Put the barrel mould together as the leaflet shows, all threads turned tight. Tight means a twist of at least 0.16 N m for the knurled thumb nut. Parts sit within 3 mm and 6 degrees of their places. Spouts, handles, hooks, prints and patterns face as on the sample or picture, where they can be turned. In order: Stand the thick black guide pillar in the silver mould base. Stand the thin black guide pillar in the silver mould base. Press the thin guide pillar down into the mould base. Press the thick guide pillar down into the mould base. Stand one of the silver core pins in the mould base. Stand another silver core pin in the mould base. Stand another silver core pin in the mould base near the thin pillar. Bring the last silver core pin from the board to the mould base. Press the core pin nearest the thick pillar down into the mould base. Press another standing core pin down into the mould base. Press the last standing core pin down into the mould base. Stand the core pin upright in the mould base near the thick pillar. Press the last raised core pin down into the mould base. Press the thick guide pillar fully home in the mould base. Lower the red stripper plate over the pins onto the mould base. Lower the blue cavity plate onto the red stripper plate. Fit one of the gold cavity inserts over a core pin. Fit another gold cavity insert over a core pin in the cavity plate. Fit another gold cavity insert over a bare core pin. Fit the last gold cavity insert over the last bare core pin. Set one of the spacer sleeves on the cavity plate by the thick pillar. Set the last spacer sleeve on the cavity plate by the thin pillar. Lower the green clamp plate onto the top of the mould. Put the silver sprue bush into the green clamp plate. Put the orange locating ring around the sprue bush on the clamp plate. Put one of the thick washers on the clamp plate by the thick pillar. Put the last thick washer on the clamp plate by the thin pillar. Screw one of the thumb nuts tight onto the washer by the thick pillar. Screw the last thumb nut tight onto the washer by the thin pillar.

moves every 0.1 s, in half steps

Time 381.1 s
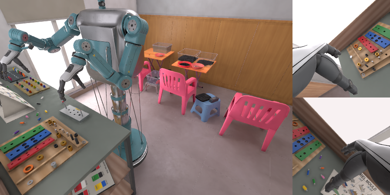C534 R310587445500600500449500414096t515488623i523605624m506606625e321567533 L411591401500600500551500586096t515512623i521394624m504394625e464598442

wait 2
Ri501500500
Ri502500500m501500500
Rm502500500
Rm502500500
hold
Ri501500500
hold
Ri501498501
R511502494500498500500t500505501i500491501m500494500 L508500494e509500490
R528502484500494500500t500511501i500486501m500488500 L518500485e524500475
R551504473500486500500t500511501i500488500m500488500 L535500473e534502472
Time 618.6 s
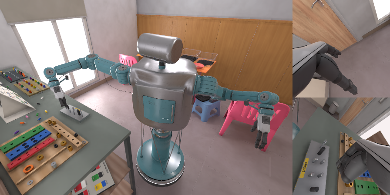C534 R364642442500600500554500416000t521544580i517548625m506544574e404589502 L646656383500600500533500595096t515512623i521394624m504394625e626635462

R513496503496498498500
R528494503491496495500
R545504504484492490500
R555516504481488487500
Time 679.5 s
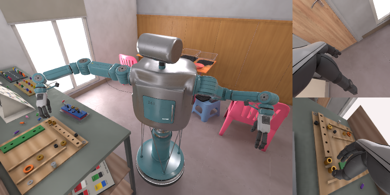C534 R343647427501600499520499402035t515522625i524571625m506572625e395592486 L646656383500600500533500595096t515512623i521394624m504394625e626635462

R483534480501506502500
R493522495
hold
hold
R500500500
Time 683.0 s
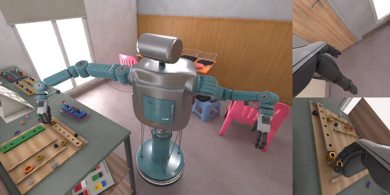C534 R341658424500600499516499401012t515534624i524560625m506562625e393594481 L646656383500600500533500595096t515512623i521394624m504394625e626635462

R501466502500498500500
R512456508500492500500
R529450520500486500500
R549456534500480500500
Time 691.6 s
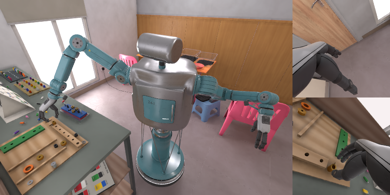C534 R349652422500600499423499436035t516522624i523571625m506571626e405550465 L646656383500600500533500595096t515512623i521394624m504394625e626635462

R499528498
R500530500
R498524501
R498518501
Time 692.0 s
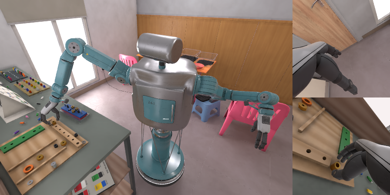C534 R349658422499600499423498436035t516522624i523571625m506571626e403551455 L646656383500600500533500595096t515512623i521394624m504394625e626635462

R500510500
hold
hold
Ri501499500m500498499
Rt499504500i501495500m500494499
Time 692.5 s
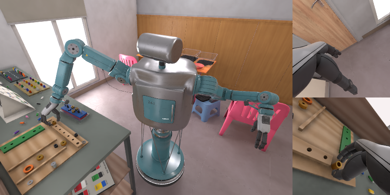C534 R349659422499600499423498436035t516522624i523571625m506571626e403552454 L646656383500600500533500595096t515512623i521394624m504394625e626635462

hold
Ri500495500
Rt500503500i500495500m500496500
Rt500503500i500495500m500496500
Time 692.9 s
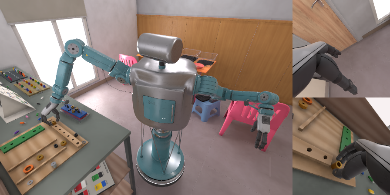C534 R349659422499600499423498436025t515525624i524566625m506565625e403552454 L646656383500600500533500595096t515512623i521394624m504394625e626635462

Rt500503500i500495500
Rt500504500i500495500m500496500
Rt500504500i500495500m500496500
Rt500504500i500495500
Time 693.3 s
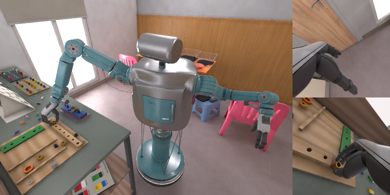C534 R349659422499600499423498436017t515529624i524560626m506561625e403552454 L646656383500600500533500595096t515512623i521394624m504394625e626635462

Rt500499500i499500499m500496500
Rt500503499i499498499m501500500
Rt501512497i498494498m500497498
Rt502520494i498490497m500494497
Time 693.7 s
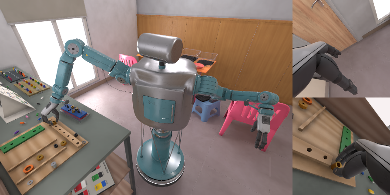C534 R349659422499600499423498436015t515529624i524559625m506559625e403552454 L646656383500600500533500595096t515512623i521394624m504394625e626635462

Rt502515496i499492498m500494498
Ri499491497
Rm500494497
hold
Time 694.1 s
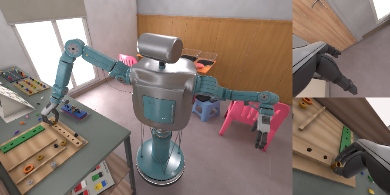C534 R349659422499600499423498436013t515531624i525559626m507559625e403552454 L646656383500600500533500595096t515512623i521394624m504394625e626635462

hold
R500494500
R500486500
R502472499499496498500
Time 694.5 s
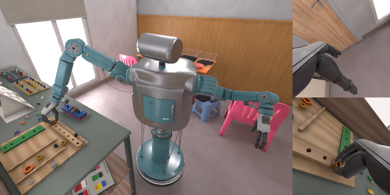C534 R349658422499600499423498436013t515531624i525558626m507558624e403551455 L646656383500600500533500595096t515512623i521394624m504394625e626635462

R500462503500490500500e507494577
R499458511500480503500e518478509
R506464516500470500500e522470451
R518474519502464496500t501515495e517478455 L500502497
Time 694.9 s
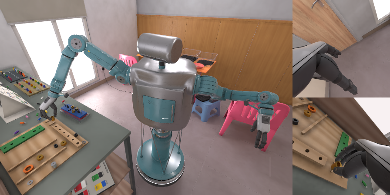C534 R349650424498600499433498426013t515531624i525558626m507558624e406547459 L646656383500600500532500595096t515512623i521394624m504394625e626635462

R518480524502464499500t501514496m499495498e508488485
R516486531500464500500e504496502
R514488530500464500500e501500507
R516492528500466500500e498504510
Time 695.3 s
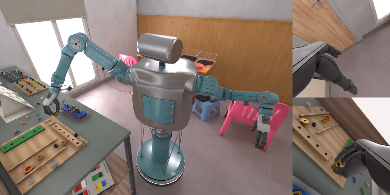C534 R352646430499600499455498411013t515531624i525558626m506559624e408546458 L646656383500600500532500595096t515512623i521394624m504394625e626635462

R516494531500466500500
R516496531500466500500
R516498531500466500500
R514498530500464500500
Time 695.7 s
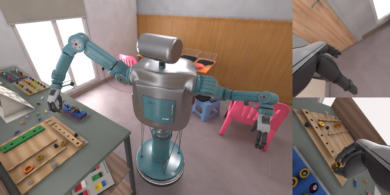C534 R356645436499600498478498402013t515531624i525558626m506559624e407547461 L646656383500600500532500595096t515512623i521394624m504394625e626635462

R516498531500464500500
R516498531502466499500
R516500531500466500500
R515502534500466500500
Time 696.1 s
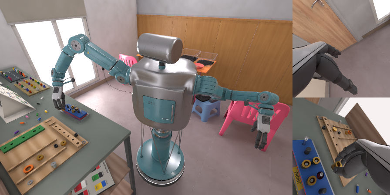C534 R359645443499600498505498400013t515531624i525558626m506559624e405549464 L646656383500600500533500595096t515512623i521394624m504394625e626635462

R517504536499466498500
R516508531502468499500
R512516524500474500500
R507512515500486500500
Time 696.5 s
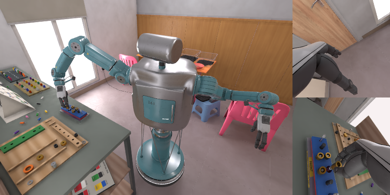C534 R362647450500600498527498404013t515531624i525558626m506559624e403552467 L646656383500600500533500595096t515512623i521394624m504394625e626635462

hold
hold
hold
R499504498496498495500
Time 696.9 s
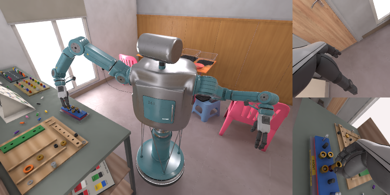C534 R363647450500600498529498404013t515531624i525558626m506559624e403553467 L646656383500600500533500595096t515512623i521394624m504394625e626635462

R498508501490498491500
R497512503488500492500
R498512504489500496500
R500512503490500498500
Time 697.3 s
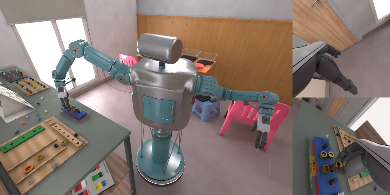C534 R362649450505599491529490405013t515531624i525558626m506559624e400558470 L646656383500600500533500595096t515512623i521394624m504394625e626635462

R498512501493500498500
R498512501496500498500e492514499
R500510500
hold
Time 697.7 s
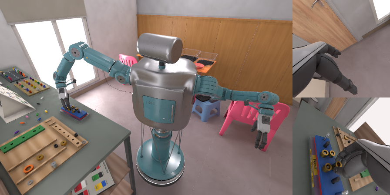C534 R362652451507599487529485406013t515531624i525558626m506559624e399561471 L646656383500600500533500595096t515512623i521394624m504394625e626635462

R500502500
R500502503
hold
R500500503
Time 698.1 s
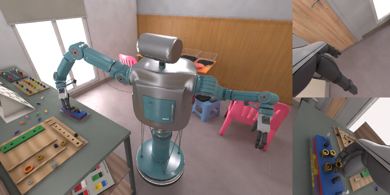C534 R362652451506599487530485406013t515531624i525558626m506558624e399561471 L646656383500600500533500595096t515512623i521394624m504394625e626635462

R498502504
R498504501504500502500
R500504497510500502500
R503506495513500503500
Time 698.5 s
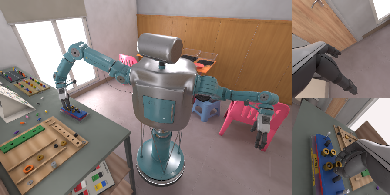C534 R362653451506599490530489405013t515531624i525558626m506559624e399560470 L646656383500600500532500595096t515512623i521394624m504394625e626635462

R502508493514500504500t503514496i497491497m500495498
R502510493511500504500
R501508494510500502500
R500506497
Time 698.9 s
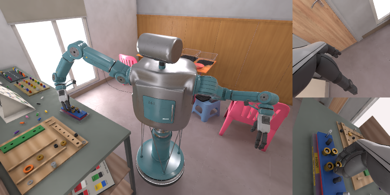C534 R363655450503600498530497405013t516531624i524559626m506558624e399558467 L646656383500600500533500595096t515512623i521394624m504394625e626635462

hold
hold
Rt501516495i498490496m500495498
Rt501518495i498489496m500494498
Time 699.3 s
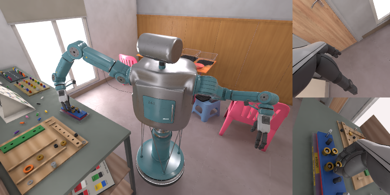C534 R363655450503600499530498405013t516531624i524559626m506558624e399558467 L646656383500600500533500595096t515512623i521394624m504394625e626635462

Rt501520493i498488495m500493497
Rt501515496i499491497m500495498
Rt501505499i499497499m500498499
R500500500t501499500i499501500m500501500
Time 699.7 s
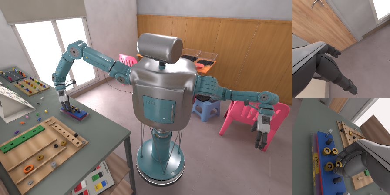C534 R363655450503600499530498405014t515530624i524559626m506559625e399558467 L646656383500600500533500595096t515512623i521394624m504394625e626635462

Rt501498500i499502500m500502500
R500500500t500498500i500502500m500502500
R500498500t500498500i500502500m500503500
R500494500t500495500i500507500m500507500
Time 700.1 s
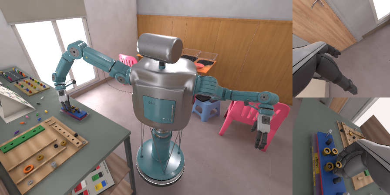C534 R363654450503600499530498405019t516528624i524562626m506561625e400558467 L646656383500600500533500595096t515512623i521394624m504394625e626635462

R500478497t499494500i500509500m500509500
R501462492t499496500i500507500
R506456466501502502500t499499500
R512462436501504502500m500501501
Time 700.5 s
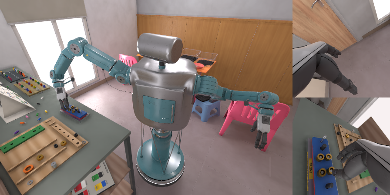C534 R363647445502600499529499404031t515523624i524570626m506570625e402553465 L646656383500600500533500595096t515512623i521394624m504394625e626635462

R515476412500504500500
R515488402500504500500e513480456
R514496398500506500500e510486453
R517500395498506501500e507492465
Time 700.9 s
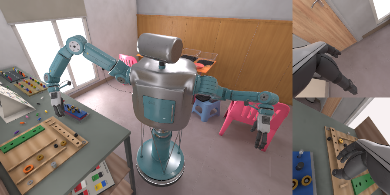C534 R367645424502600500525499403031t515524624i524570626m506570626e405548456 L646656383500600500532500595096t515512623i521394624m504394625e626635462

R518502397498506501500e503498487
R516500398500504503500e497504500
R515500396500504503500e494508492
R515500396498506501500e493512480
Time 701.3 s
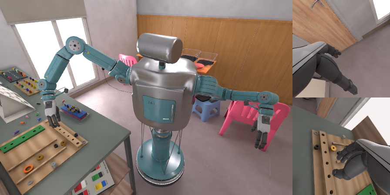C534 R370645405501600500522500403031t515524624i524570626m506570626e405549453 L646656383500600500533500595096t515512623i521394624m504394625e626635462

R516504398500506500500e491516471
R516510401500506500500e491520461
R512524414498504501500
R511538431498504501500
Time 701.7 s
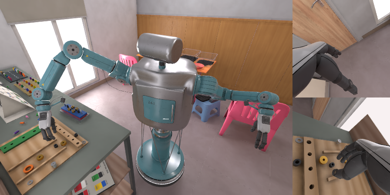C534 R373649382501600501518501402031t515524624i524570626m506570626e404553444 L646656383500600500533500595096t515512623i521394624m504394625e626635462

R505542459
R502538483498502501500
R500522497
hold
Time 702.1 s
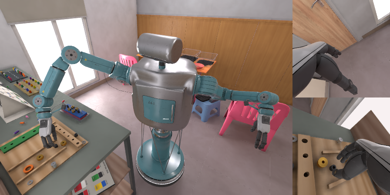C534 R374655378500600500517500401031t515524624i524570626m506570626e401558440 L646656383500600500533500595096t515512623i521394624m504394625e626635462

R500500500
hold
R498502501
R498512501
R498522501
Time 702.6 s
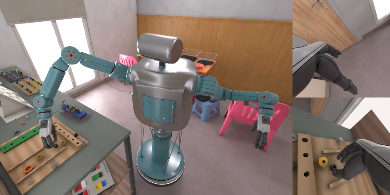C534 R374656379500600500517500401031t515524624i524570626m506570626e401559440 L646656383500600500533500595096t515512623i521394624m504394625e626635462

R498528501
R500526500
R500522500
R500516500
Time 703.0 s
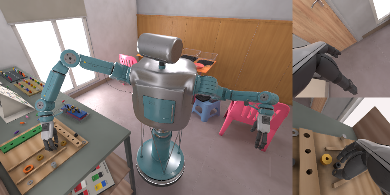C534 R374662379500600500517500401031t515524624i524570626m506570626e399563440 L646656383500600500533500595096t515512623i521394624m504394625e626635462

hold
R500502500
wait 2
Rt500505500i500494500m500494500
hold
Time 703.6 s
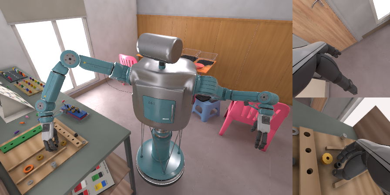C534 R374662379500600500517500401029t515524624i524569626m506569626e399564440 L646656383500600500533500595096t515512623i521394624m504394625e626635462

Rt500505500i500494500m500494500
Rt500505500i500494500m500494500
Rt500504500i500494500m500494500
Rt500504500i500494500m500494500
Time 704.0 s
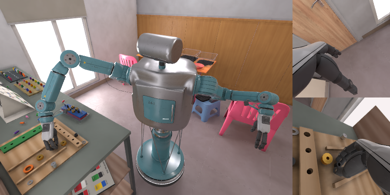C534 R374662379500600500517500401015t515531624i524561626m506561626e399564440 L646656383500600500533500595096t515512623i521394624m504394625e626635462

Rt500504500i500493500m500494500
Rt500500499i500493499m500499499
Rt500505499i499497499m500498499
Rt501511497i499497498m500496497
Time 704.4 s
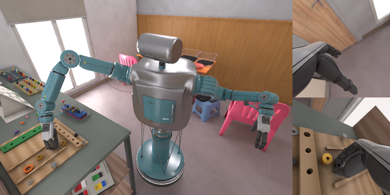C534 R374662379500600500517500401012t515530625i524556626m506558626e399564440 L646656383500600500533500595096t515512623i521394624m504394625e626635462

Rt501513497
Rt501511497
Rt501509497i499495498
Rm500495498
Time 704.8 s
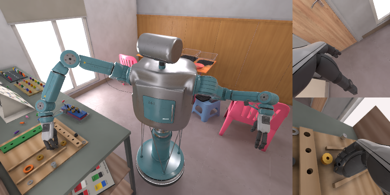C534 R374662379500600500517500401010t515533624i524558626m506558625e399564440 L646656383500600500533500595096t515512623i521394624m504394625e626635462

hold
hold
R500494500
R500484500
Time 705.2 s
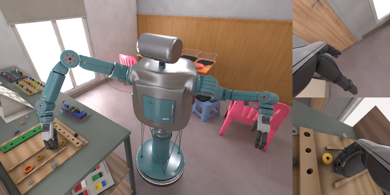C534 R374662379500600500517500401010t515532624i524557625m507558625e399563440 L646656383500600500533500595096t515512623i521394624m504394625e626635462

R500470500
R502458506
R506448526
R514446551
